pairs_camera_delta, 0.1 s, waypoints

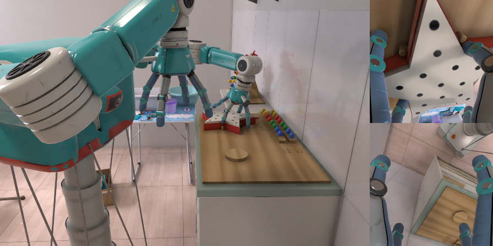R -21 -29 609, 2 93 36, 33 -34 88, 126, tips 0 -73 123, 72 0 123, 0 72 123, -72 0 123. L 181 -26 1153, -22 83 51, -61 30 -74, 104, tips 0 58 123, 76 0 122, 0 -59 123, -84 0 118. Base. Camera 436, -2 -93 -36

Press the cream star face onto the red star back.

R: position x=+0 y=-1 z=+1 rotation rx=+0.0 ry=-0.4 rz=-0.2 | L: position x=-1 y=-1 z=+0 rotation rx=-0.1 ry=-0.1 rz=-0.2 grip=+3 thumb thumb_x=+0 thumb_y=+2 thumb_z=+1 index index_x=+0 index_y=+0 index_z=+0 middle middle_x=+0 middle_y=-2 middle_z=+0 ring ring_x=-1 ring_y=+0 ring_z=+0 | base forward=+1 left=+0 turn_left=-0.1
